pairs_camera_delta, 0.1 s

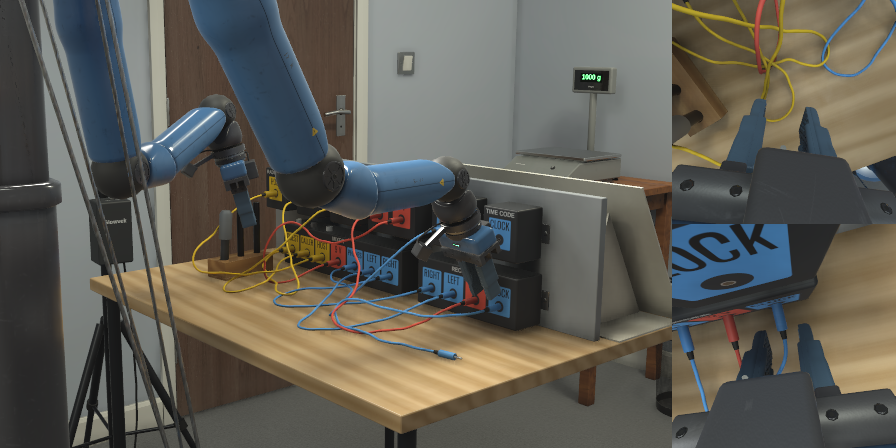R 260 112 1636, 35 84 42, 58 15 -80, 28. L -180 -11 1912, 26 94 21, 11 19 -98, 34. Base. Camera 500, 0 -98 -19

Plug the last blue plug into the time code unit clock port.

R: position x=-11 y=+0 z=-14 rotation rx=-0.3 ry=+7.8 rz=+2.0 | L: position x=+0 y=+0 z=+0
